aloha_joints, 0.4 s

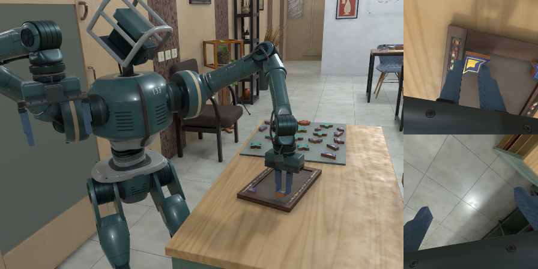R joints -25 134 46 93 -49 98 -147, 412 -290 1153, 0 0 -100, 0 100 0, 110. L joints -52 138 24 99 -62 52 -35, 467 320 854, 0 0 -100, -91 -41 0, 21. Torso joints 329. Base. Camera 1202 -369 1384, -83 46 -32, 50 87 -5
[-0.901, 2.414, 0.425, 1.723, -1.083, 0.914, -0.615, 0.20, -0.433, 2.346, 0.811, 1.625, -0.862, 1.717, -2.558, 1.00, 0.329, 0.000, 0.000, 0.000]

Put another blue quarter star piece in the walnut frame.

[-0.904, 2.410, 0.420, 1.722, -1.085, 0.910, -0.611, 0.00, -0.433, 2.346, 0.811, 1.625, -0.862, 1.717, -2.558, 1.00, 0.329, 0.000, 0.000, 0.000]
